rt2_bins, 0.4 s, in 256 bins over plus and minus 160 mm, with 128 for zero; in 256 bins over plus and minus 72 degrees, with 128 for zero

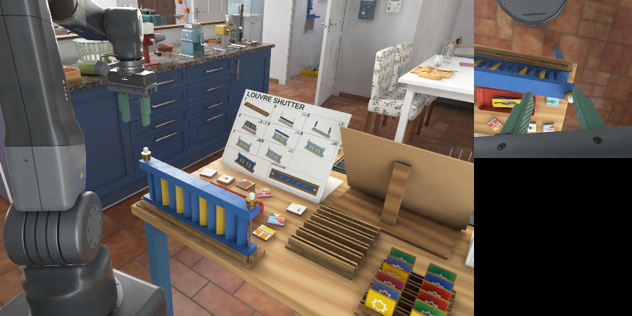R 418 119 1111, 0 0 -100, -3 100 0, 50. Base. Camera -245 -451 1429, 82 35 -45, 41 -91 3

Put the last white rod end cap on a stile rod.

1 128 128 128 128 128 128 139 128 128 128
